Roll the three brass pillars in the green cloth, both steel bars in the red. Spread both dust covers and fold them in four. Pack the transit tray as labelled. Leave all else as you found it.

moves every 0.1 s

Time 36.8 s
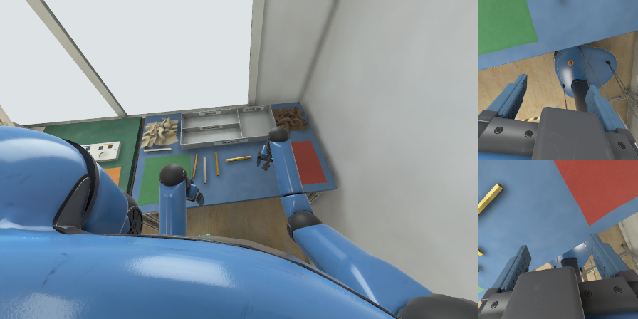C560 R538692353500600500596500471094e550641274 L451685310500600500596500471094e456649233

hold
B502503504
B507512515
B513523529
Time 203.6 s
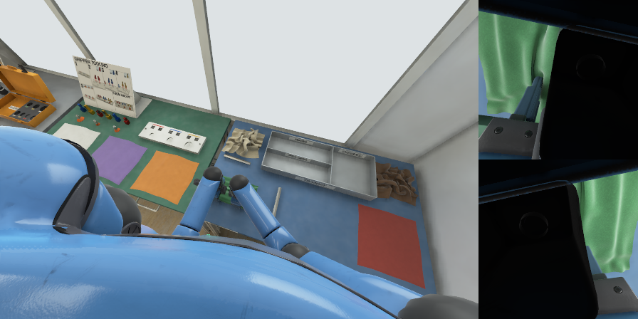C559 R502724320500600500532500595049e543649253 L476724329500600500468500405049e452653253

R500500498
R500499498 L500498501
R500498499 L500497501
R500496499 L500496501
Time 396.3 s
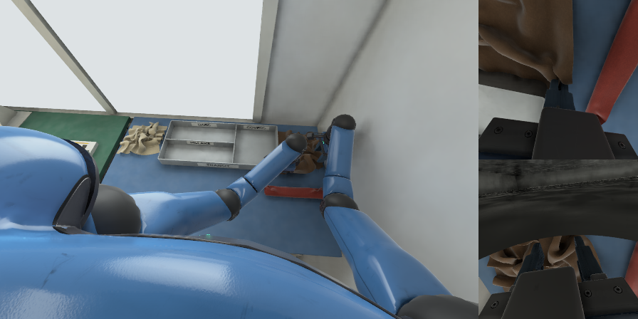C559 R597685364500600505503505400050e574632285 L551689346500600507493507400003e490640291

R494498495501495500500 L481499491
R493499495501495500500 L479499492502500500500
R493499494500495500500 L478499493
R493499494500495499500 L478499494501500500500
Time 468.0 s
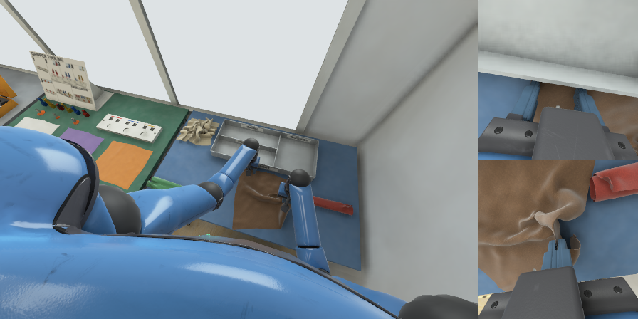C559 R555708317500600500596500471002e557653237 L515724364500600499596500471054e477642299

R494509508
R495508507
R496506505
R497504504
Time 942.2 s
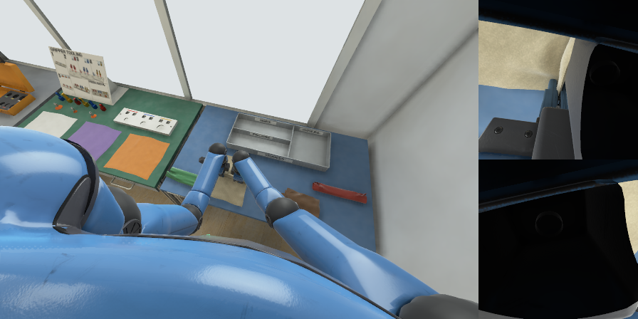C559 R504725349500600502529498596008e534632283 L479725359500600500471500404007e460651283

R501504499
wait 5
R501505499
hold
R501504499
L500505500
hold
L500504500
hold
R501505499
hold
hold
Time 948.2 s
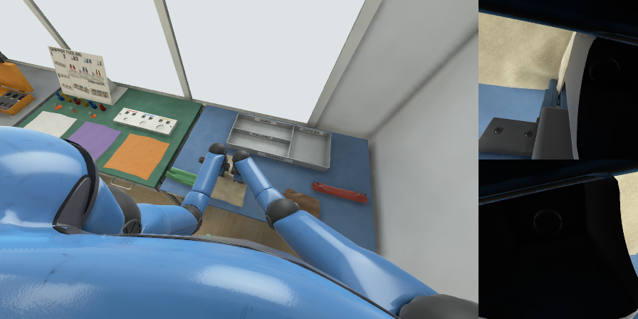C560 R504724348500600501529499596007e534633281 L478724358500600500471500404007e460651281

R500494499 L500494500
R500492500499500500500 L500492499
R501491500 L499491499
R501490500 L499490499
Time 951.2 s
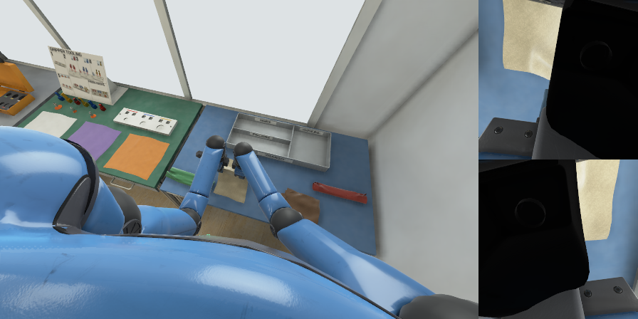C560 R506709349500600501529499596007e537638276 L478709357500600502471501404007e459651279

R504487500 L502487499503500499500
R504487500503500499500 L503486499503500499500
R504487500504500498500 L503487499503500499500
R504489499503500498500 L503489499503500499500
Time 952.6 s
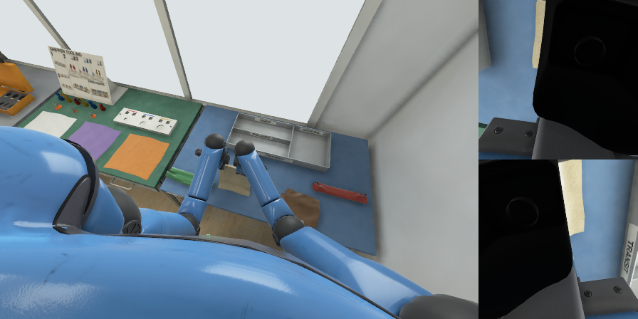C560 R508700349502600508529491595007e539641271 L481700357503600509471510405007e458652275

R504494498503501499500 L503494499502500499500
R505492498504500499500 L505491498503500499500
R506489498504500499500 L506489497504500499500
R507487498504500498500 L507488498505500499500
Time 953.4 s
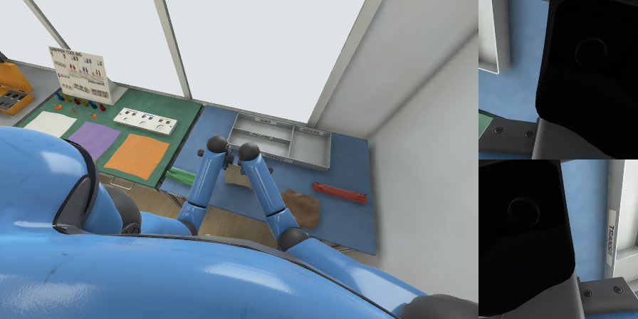C560 R515691348507597522528477593007e542646263 L487691356506597522472523407007e458653270

R514491499506500498500 L514490499506501499500
R515491498506500498500 L514491499505500499500
R516491499506500498500 L515491499505500498500
R515491499505500498500 L515491499506500498500
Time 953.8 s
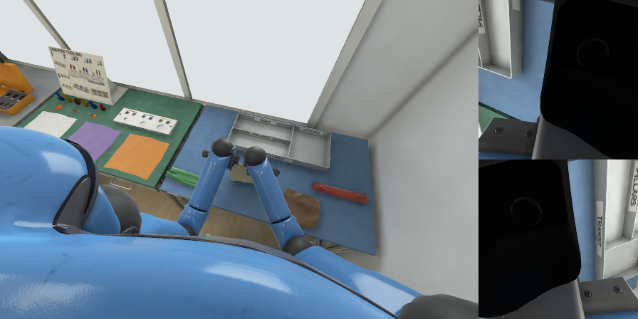C560 R521687347509595530527468591007e545648258 L494687355509595530472532409007e457653268

R513493499504500499500 L513492499505500498500
R511494500504500499500 L510493499504500498500
R508495500503500499500 L507496499503500499500
R504497500502501499500 L504498500
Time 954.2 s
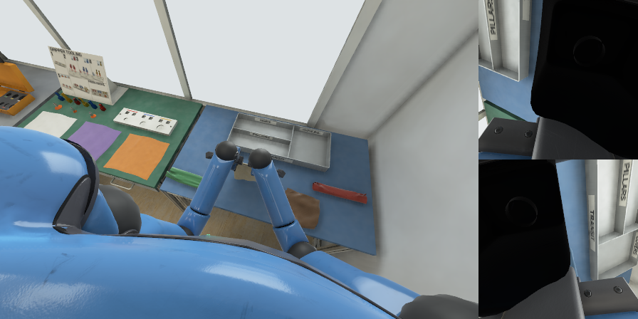C559 R526685347510593535527463589007e547649254 L498685355510593536473537411007e457653266

R502499500 L502498500501500500500
hold
L500500500
hold
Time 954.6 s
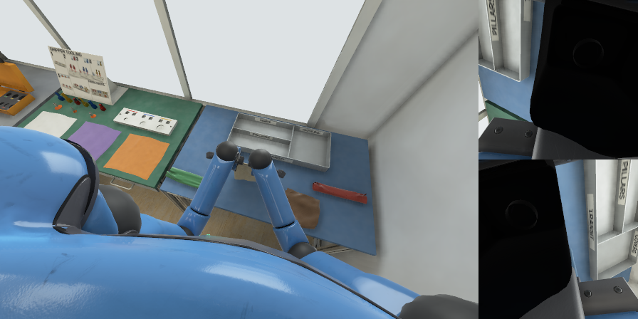C560 R526685347511593536527463589007e548649254 L498685355510593536473538411007e457653266

hold
hold
hold
hold
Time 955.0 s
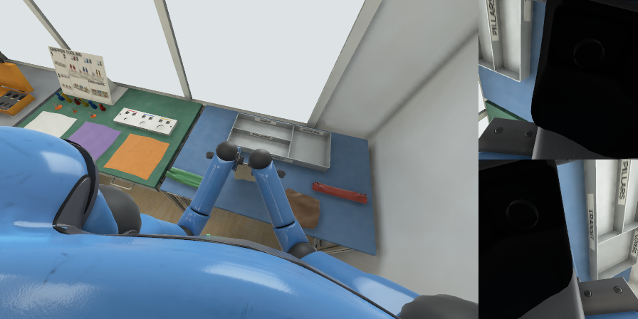C560 R526685347511593536527463589007e548649254 L498685355510593536473538411007e457653266

hold
hold
hold
hold
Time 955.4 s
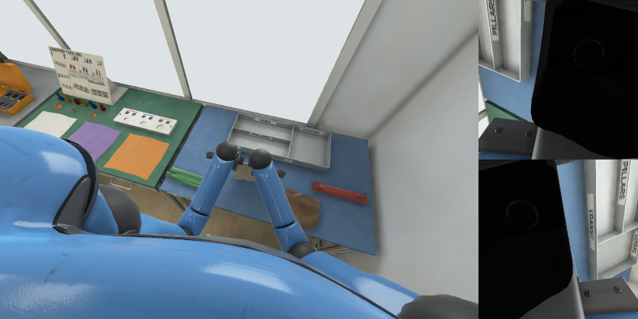C560 R526685347511593536527463589007e548649254 L498685355510593536473538411007e457653266

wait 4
R502499500501500500500 L501499500
R504498501502500499500 L503498501502500499500
R506497502503500499500 L506497503503500499500
R509496504504500499500 L509495504504500499500
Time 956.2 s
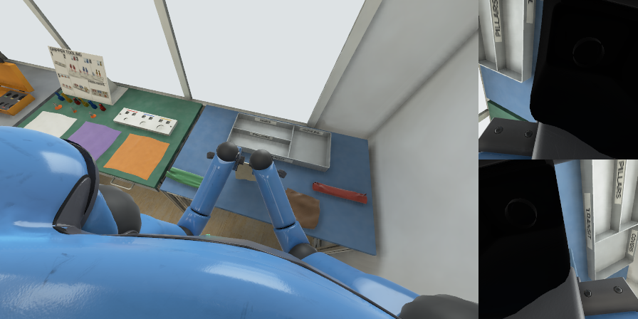C560 R527684348512592538527460588007e548650253 L500684356511592538473540412007e457653266

R512494505505500498500 L512494505505500498500
R513493506506500498500 L513493506506500498500
R514493507506500498500 L514493507506500498500
R515493506506500498500 L514493507506500498500
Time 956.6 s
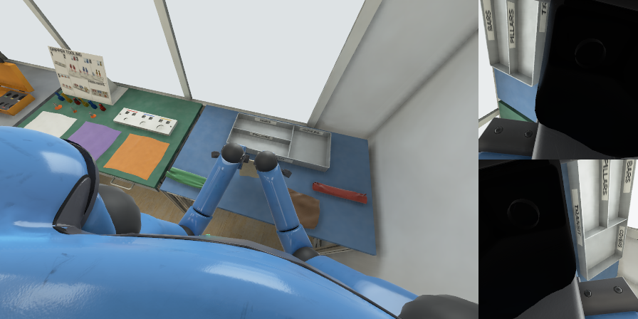C560 R533681350514588545526452584007e550650251 L505681359513588546475548416007e458653266

R515493506507500498500 L515493506507501498500
R514493506507500498500 L514493506507500498500
R512493506505500498500 L512494505505500498500
R510495504504500498500 L510495504504500499500
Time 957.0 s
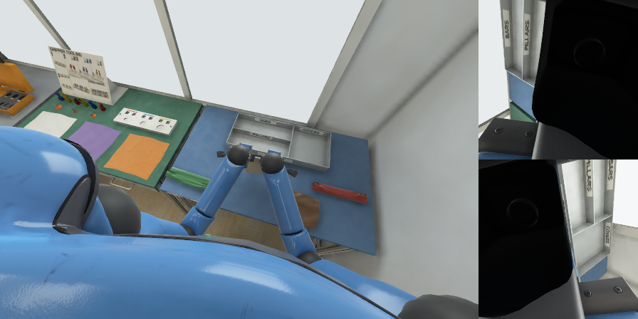C559 R539678353516583553524444579007e552651248 L511678361516583554476556421007e459653267

R507497503503500499500 L507496503503500499500
R504498502502500499500 L504497502502500499500
R502498501
R501499500501500500500
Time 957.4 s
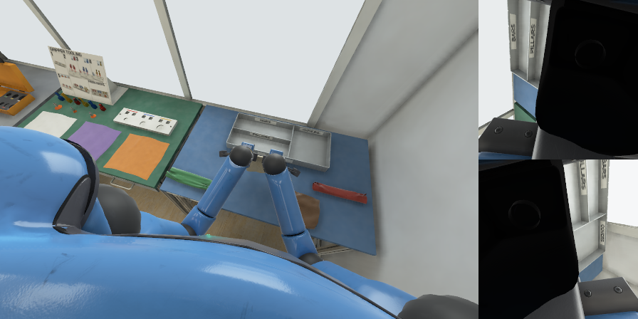C560 R541677354517581556523441578007e552651247 L513677362517581556476559423007e459653267

hold
hold
hold
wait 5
B502497500
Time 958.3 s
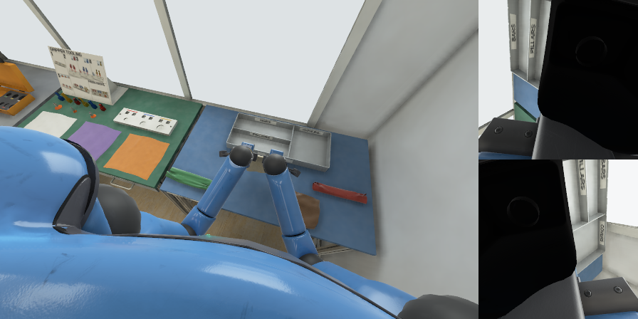C560 R541677354517581556524441577007e552652247 L513677362517581556476559423007e459653267

B507488500
B515477501
R504501501 B523466501
B528457500
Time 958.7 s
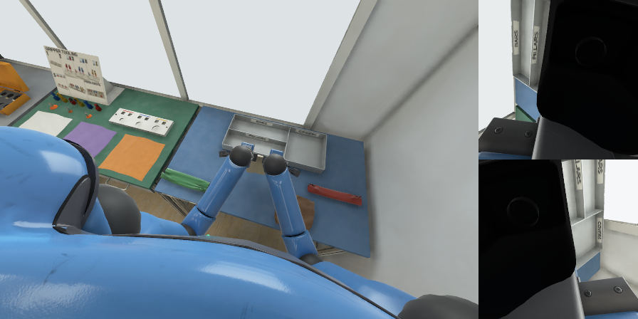C559 R542677354518580557523441577007e555652248 L515677363517581556477559423007e462653268

L506501503500500501500 B531452500
B532452501
B530454501
B526460501
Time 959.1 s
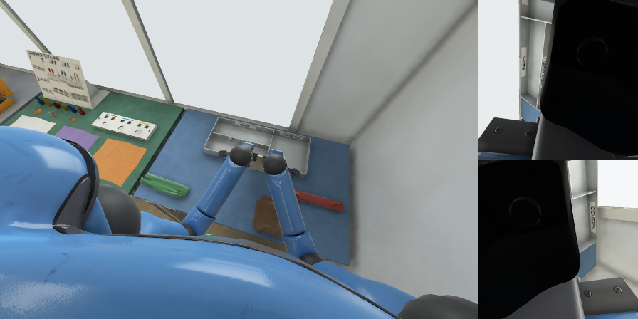C560 R540678354517581556524441577007e550651246 L513677362516581556476559423007e457653266

L496499498 B520469501
B513480501
hold
hold
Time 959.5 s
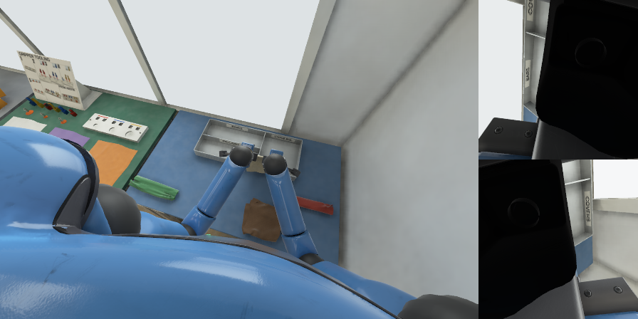C560 R540678354517581556524441577007e550651246 L512678362516581556476559423007e457653266

hold
hold
hold
hold
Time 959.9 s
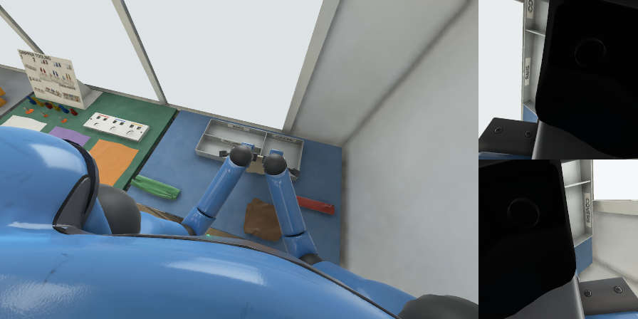C559 R542677354517581556523441577007e553652247 L514677362517581556476559423007e460653267

hold
hold
hold
hold
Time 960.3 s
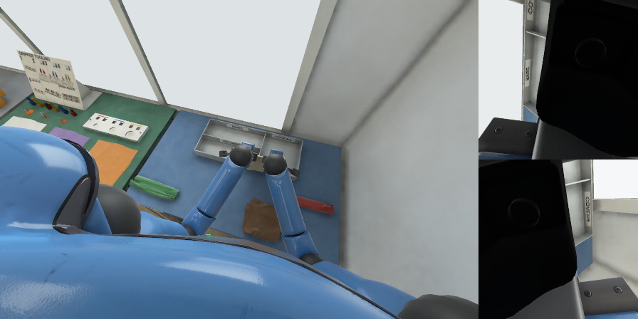C560 R541677354517581556524441577007e552652247 L513677362517581556476559423007e459653267

hold
hold
hold
hold
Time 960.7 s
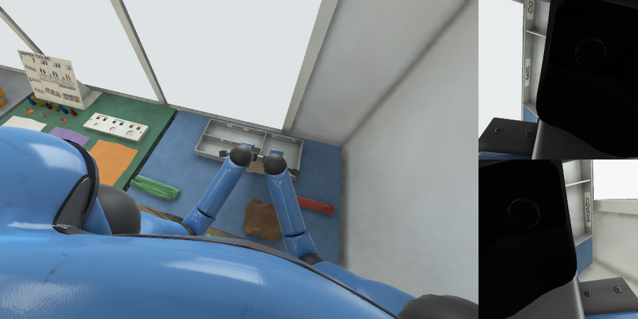C560 R541677354517581556524441577007e552652247 L513677362517581556476559423007e459653267

hold
hold
hold
hold
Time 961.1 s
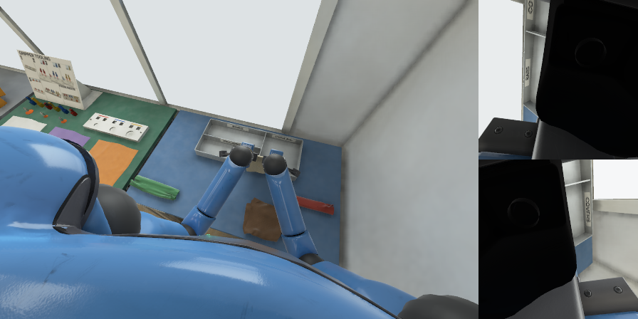C560 R541677354517581556524441577007e552652247 L513677362517581556476559423007e459653267

hold
hold
hold
hold
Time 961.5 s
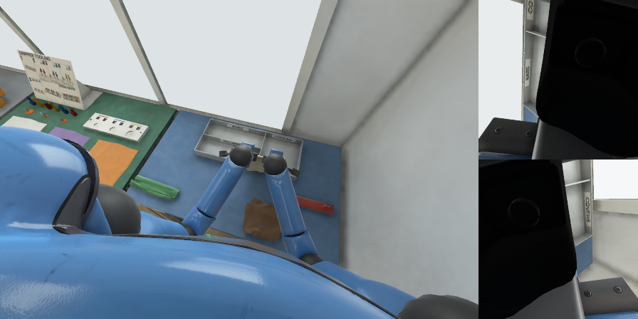C560 R541677354517581556524441577007e552652247 L513677362517581556476559423007e459653267

hold
hold
hold
hold
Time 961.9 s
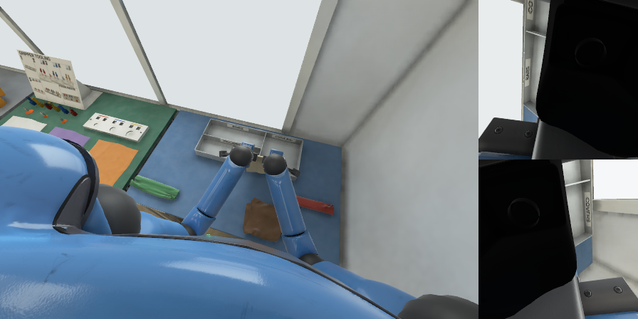C560 R541677354517581556524441577007e552652247 L513677362517581556476559423007e459653267

hold
hold
hold
hold
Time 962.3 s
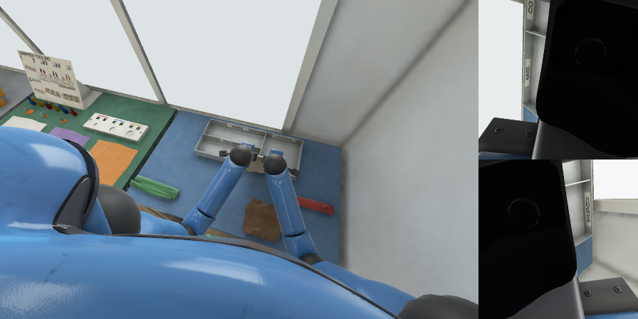C560 R541677354517581556524441577007e552652247 L513677362517581556476559423007e459653267

hold
hold
hold
hold
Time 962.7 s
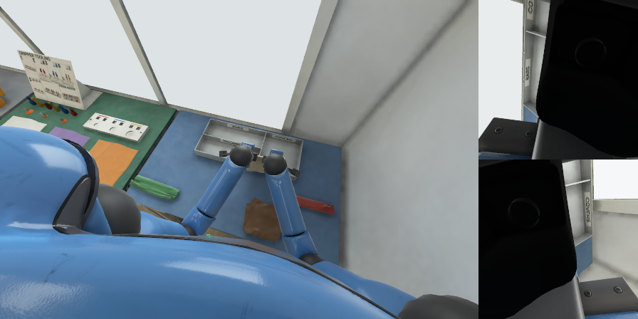C560 R541677354517581556524441577007e552652247 L513677362517581556476559423007e459653267

hold
hold
hold
hold
hold
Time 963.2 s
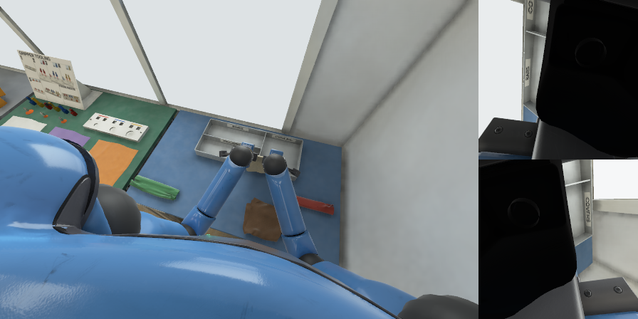C560 R541677354517581556524441577007e552652247 L513677362517581556476559423007e459653267

hold
hold
R502499501 L502500501
R504499503 L504500503
R508500507501500500500 L508499507501500500500
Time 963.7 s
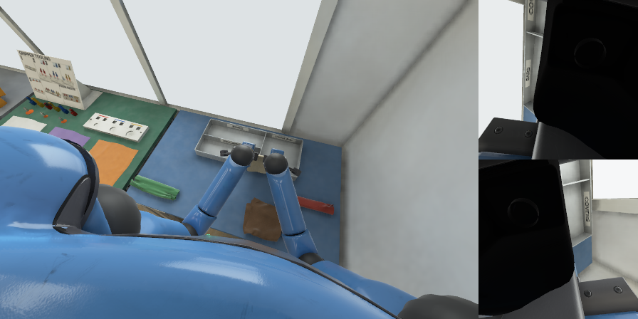C559 R542677355517581557524441577007e552651247 L515677363517581557476559423007e460653268

R512500510502500499500 L512499510502500499500
R516500512502500499500 L515499513502500499500
R519499514503500499500 L518498515503500499500
R520499516503500500500 L520499516503500499500
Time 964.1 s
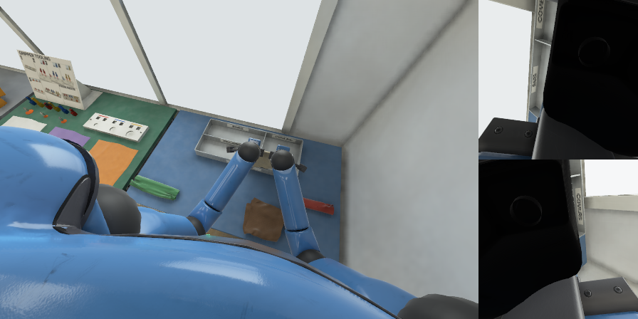C560 R549677361518578560523438575007e553651249 L522677369518578560477562425007e464652272

R521499517503500499500 L521499517503500499500
R521498517503501499500 L521498518503501499500
R520499517503501499500 L520498518503501499500
R519499519503500499500 L518499518503500499500
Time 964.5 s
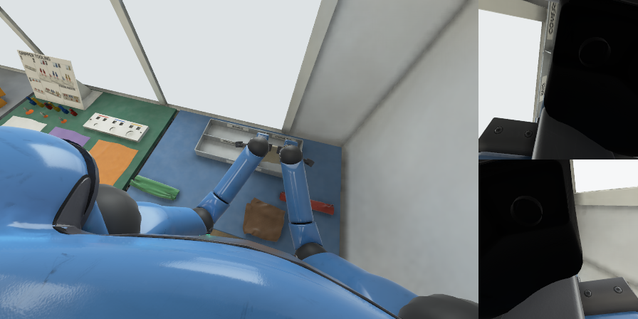C560 R558677369519575563523434572007e555650254 L531677377519575563478566428007e470650279

R518499520503500499500 L517500519503500499500
R516500520504500499500 L516500521503500499500
R515500522504500499500 L514499523504500499500
R514500523503500499500 L513499523504500499500
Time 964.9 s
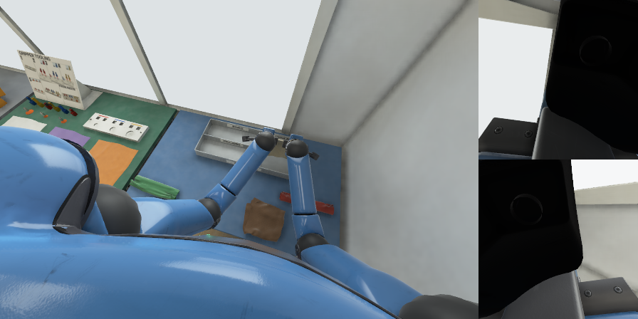C560 R566677379520572567522431569007e556648260 L538677387520572567478570431007e475647286

R512500524504500499500 L512500523504500499500
R512500524504500498500 L511501524504500498500
R512500523504500498500 L512501524503500498500
R513500524504500499500 L512500524503500499500
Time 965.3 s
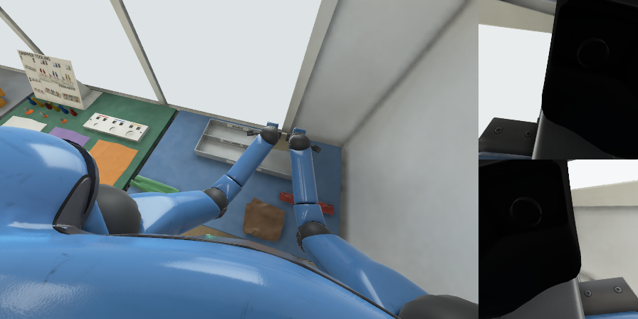C560 R571677389522568570520426565007e558645267 L544677398521568570480573435007e481643293

R513500523504500499500 L512500524504500499500
R512500523504500499500 L512500524504500499500
R512501522503500499500 L511500523504500499500
R511502520503500499500 L509502520504500499500
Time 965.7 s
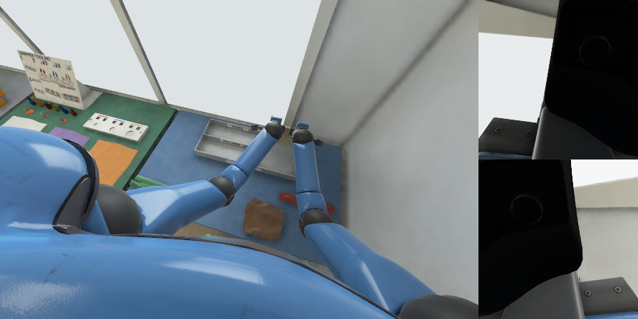C560 R576678400522564574519423561007e559641275 L549678408522563574481577440007e486637301

R508504517503500499500 L508505517503500499500
R506506513503500499500 L506506513502500499500
R505508509502500499495 L504508510502500499500
R503509507502500499500 L502510507502500499500
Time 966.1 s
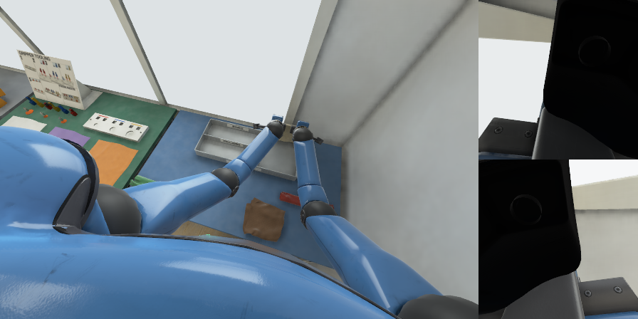C560 R579681405523561576518420558007e561637281 L551681414523561576482580442007e489633306

R502510505 L501510505502500499500
R501510504502500500500 L500510504
R501510503 L501509504501500500500
R501509503501500499500 L501508504502500500500
